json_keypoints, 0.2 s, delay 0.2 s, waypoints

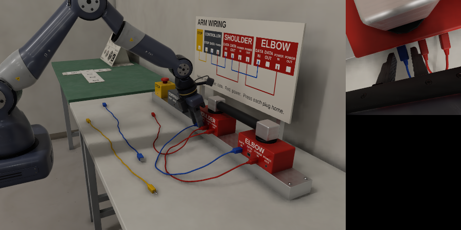R 674 -83 66, 33 -1 -94, -1 -100 1, 29. Base. Camera 171 -921 467, 40 84 -36, 90 -43 0
{"arm": {"points": [634.6, -81.7, 179.1, 674.0, -58.5, 65.5, 673.6, -107.3, 65.9]}, "base": [0.0, 0.0, 0.000]}

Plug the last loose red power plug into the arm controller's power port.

{"arm": {"points": [611.6, -64.9, 209.7, 648.5, -36.2, 96.4, 653.6, -85.5, 96.4]}, "base": [0.1, 0.0, 0.000]}
